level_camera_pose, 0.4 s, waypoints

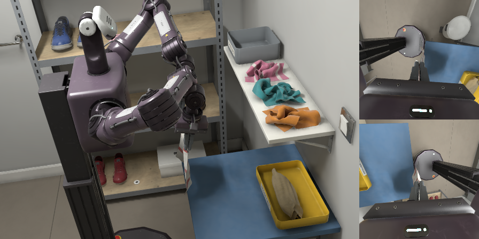R -57 928 1169, -19 98 -1, -97 -19 -12, 2. L -84 930 1393, -19 98 -3, 97 19 12, 3. Base. Camera 1207, -5 57 82, 100 9 0
R486732542481598499403481488002 L479732598481598497597519512003 B500500500

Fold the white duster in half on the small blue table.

R485728542480598499403480488004 L478729598480598498597520511005 B500499500
